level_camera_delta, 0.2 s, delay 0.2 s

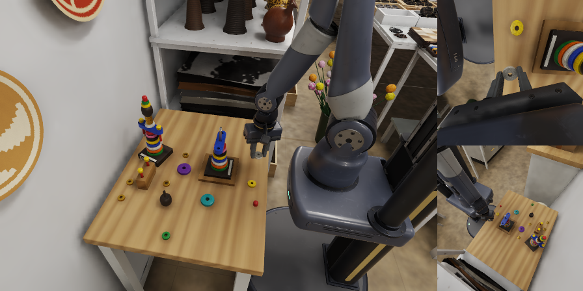R 150 612 618, -1 100 0, -98 -1 -19, 30. Base. Camera 677, 2 68 73, 100 -2 0

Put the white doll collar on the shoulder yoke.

R470417472500477499491 B500500500
